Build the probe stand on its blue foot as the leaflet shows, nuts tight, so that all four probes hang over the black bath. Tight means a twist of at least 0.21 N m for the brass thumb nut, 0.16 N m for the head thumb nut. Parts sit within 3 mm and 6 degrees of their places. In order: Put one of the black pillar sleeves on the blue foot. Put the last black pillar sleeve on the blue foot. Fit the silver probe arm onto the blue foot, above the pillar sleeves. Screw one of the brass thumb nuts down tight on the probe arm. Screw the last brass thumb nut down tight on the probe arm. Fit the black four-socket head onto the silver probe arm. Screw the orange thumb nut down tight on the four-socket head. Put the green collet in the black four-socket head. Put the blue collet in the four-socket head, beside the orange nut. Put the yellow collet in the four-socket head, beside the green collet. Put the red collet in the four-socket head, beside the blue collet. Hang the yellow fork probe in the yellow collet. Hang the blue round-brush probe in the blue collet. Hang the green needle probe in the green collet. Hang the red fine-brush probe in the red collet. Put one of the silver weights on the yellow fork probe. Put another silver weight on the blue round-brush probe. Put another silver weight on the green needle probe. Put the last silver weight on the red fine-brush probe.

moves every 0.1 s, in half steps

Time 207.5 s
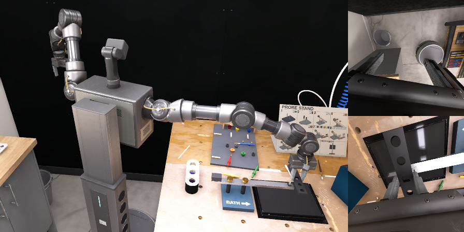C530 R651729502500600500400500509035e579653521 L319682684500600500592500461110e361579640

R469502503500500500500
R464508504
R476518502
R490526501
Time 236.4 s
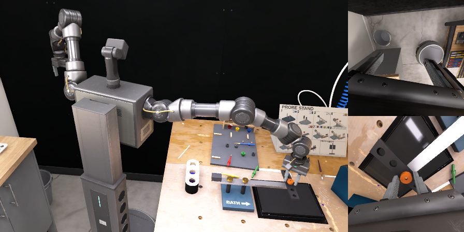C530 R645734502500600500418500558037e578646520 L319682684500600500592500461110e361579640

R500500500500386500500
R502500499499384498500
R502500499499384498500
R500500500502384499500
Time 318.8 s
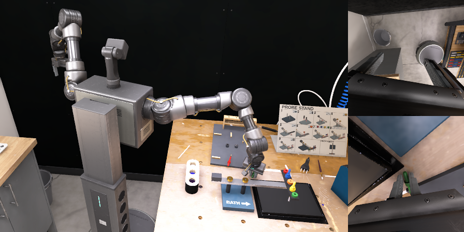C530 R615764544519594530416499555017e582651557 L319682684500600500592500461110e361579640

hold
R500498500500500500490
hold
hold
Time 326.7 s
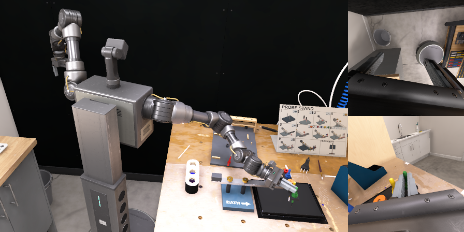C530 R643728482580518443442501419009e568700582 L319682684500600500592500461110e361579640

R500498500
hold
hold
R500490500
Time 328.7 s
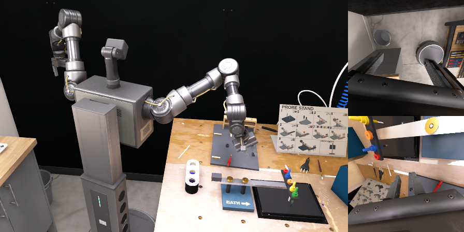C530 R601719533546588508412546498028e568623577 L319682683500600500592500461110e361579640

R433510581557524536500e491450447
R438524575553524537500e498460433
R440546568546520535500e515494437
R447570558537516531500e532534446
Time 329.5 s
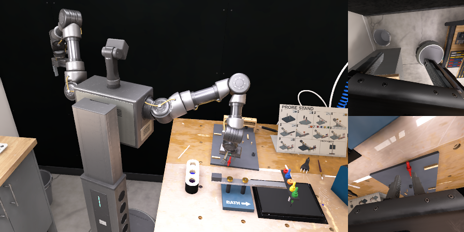C530 R582746557518587546406502534028e577631555 L319682684500600500592500461110e361579640

R490558516507504505500
R497534508
R498514504
hold
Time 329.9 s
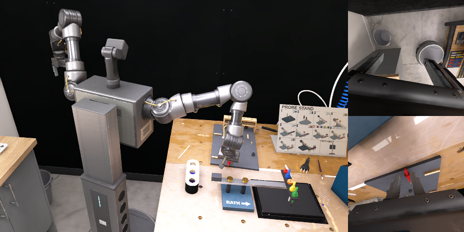C530 R581752558518586547406500535028e579638551 L319682684500600500592500461110e361579640

hold
hold
hold
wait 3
R503510503
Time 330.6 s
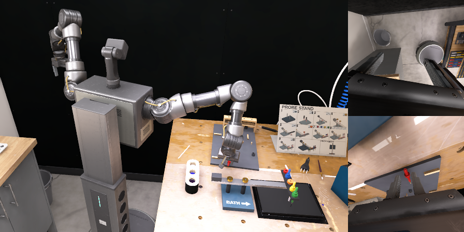C530 R581752558518586547406500535028e579638551 L319682684500600500592500461110e361579640

R504520507500498503500
R505528512
R506528516
R505526515
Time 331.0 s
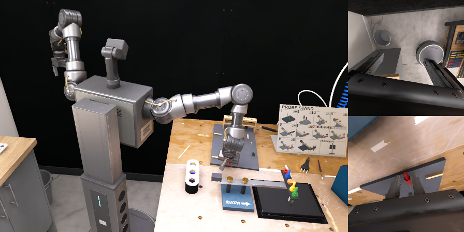C530 R582758561516587547406499534028e580641551 L319682684500600500592500461110e361579640

R503520510
R502510506
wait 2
R500500500500500500479
hold
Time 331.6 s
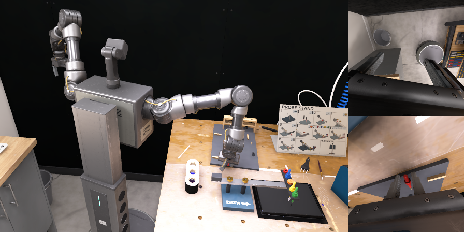C530 R583760562516587547406499534028e581643551 L319682684500600500592500461110e361579640

hold
hold
hold
hold
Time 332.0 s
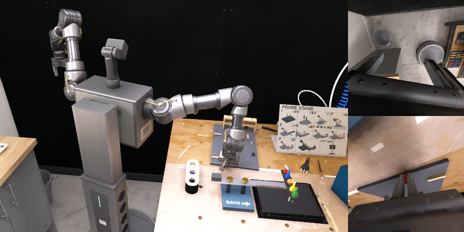C530 R583760562516587547406499534009e581643551 L319682684500600500592500461110e361579640

R500496500
R500484500500500500497
R498470501
R497464500
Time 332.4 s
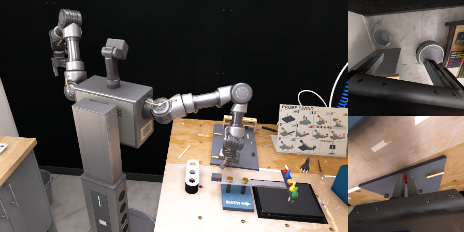C530 R583757562516587547406499534008e580641553 L319682684500600500592500461110e361579640

R498466501
R500480500
hold
hold
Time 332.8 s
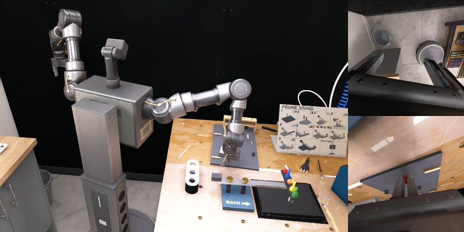C530 R582752562516587547406499534008e579637555 L319682684500600500592500461110e361579640

hold
R506486495496500501500
R512468492490498501500
R521446487484498500500
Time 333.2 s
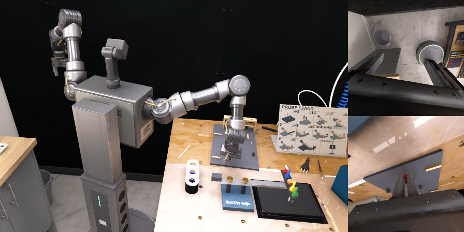C530 R584748561515589543406500533008e578634558 L319682683500600500592500461110e361579640

R527428482480498501500
R534412478479498503500
R539406475476496502500
R540404473474496504500
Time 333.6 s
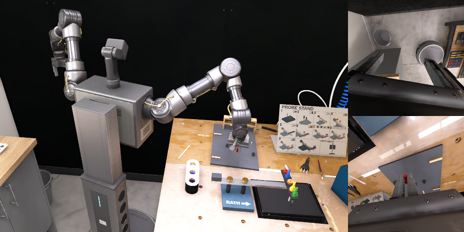C530 R591732557514594530405504531008e568619572 L319682684500600500592500461110e361579640

R540404473473496505500
R542406472473498505500e450452540
R548412470471496503500
R560430459463496506500
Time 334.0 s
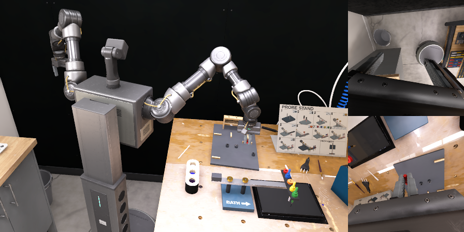C530 R600712551510599511404507528008e558609582 L319682684500600500592500461110e361579640

R572450452453494509500
R585472445441492511500
R591490443439492512500
R595496439438492514500
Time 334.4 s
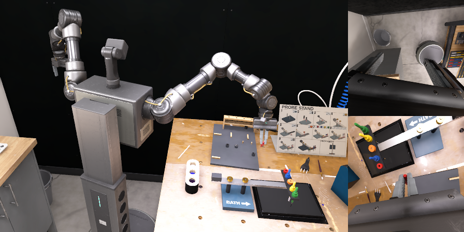C530 R619705538501595468402508519008e560619590 L319682684500600500592500461110e361579640

R594492438438492514500
R593488436439492515500
R590486439442494515500
R581486447446494514500
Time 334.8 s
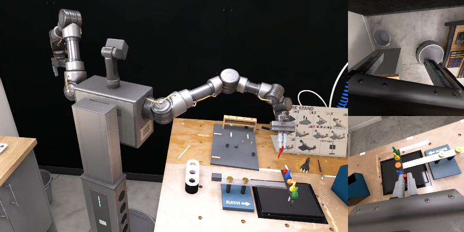C530 R638702526494572431401503512008e572639585 L319682684500600500592500461110e361579640

R569490457455496512500
R545504472471498506500
R521516485487498503500
R505514493
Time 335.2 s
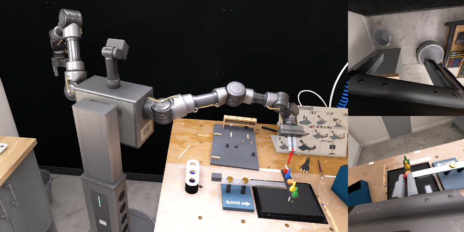C530 R646703521492558419401500510008e578652574 L319682683500600500592500461110e361579640

hold
hold
hold
R503506500499500498500
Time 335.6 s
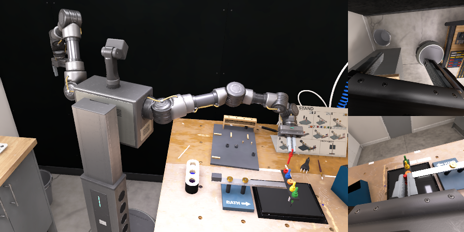C530 R646703521492558419400500510008e578653574 L319682684500600500592500461110e361579640

R503512500497500500500
R501516502
R500514500
R499514498
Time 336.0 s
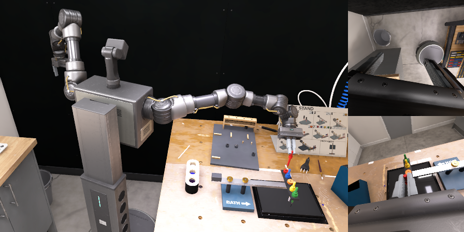C530 R647706521492557418400500510008e579655574 L319682684500600500592500461110e361579640

R499512498
hold
R500502500
hold
hold
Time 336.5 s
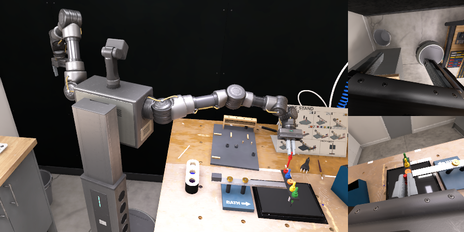C530 R646707521492557418400500510008e579656574 L319682684500600500592500461110e361579640

R500514500
R500528500
R500538500
R500540500
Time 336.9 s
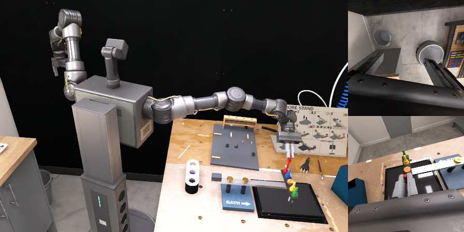C530 R646713521492557418401500510008e579659573 L319682684500600500592500461110e361579640

R500542500
R500544500
R500544500
R500542500
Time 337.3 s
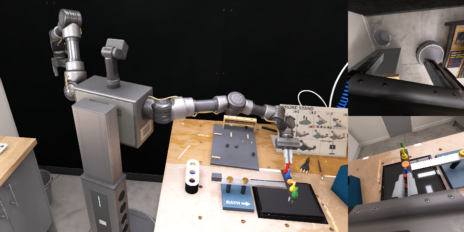C530 R646723521492557418400500510008e580665572 L319682684500600500592500461110e361579640

R500534500
R500524500
R498512501
R498504501
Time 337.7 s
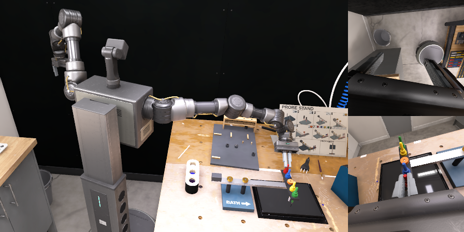C530 R646727521492557418400500510008e580669571 L319682684500600500592500461110e361579640

hold
hold
R500500500500500500512
hold
hold
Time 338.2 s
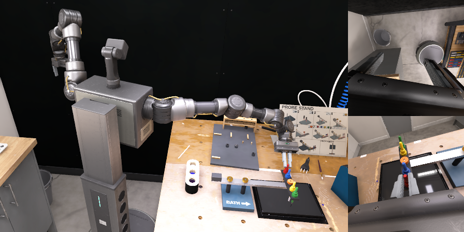C530 R646727521492557418400500510013e580669571 L319682684500600500592500461110e361579640

hold
R500496500
R500480500e499488498
R495466504501498502517
